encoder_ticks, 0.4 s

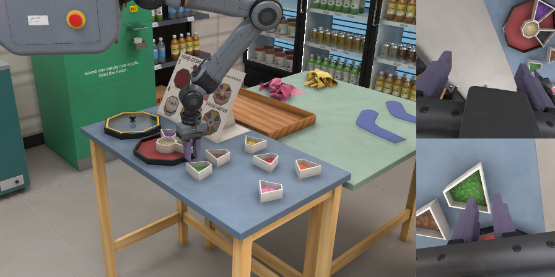R joints 6 83 -84 126 -16 -42 75, 92 -360 935, 0 0 -100, -43 91 0, 22. L joints 129 -2 -109 116 -55 26 -151, 314 -63 1288, 0 0 -100, 0 -100 0, 94. Torso joints 655. Base. Camera -1350 -278 1674, 90 -9 -42, -10 -100 0
2121,2994,1089,3478,1861,1573,2904,22,3512,2024,806,3364,1428,2347,335,94,655,0,0,2048

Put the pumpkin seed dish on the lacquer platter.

2129,2964,1072,3439,1875,1581,2892,23,3512,2025,807,3364,1427,2348,335,94,654,0,0,2048
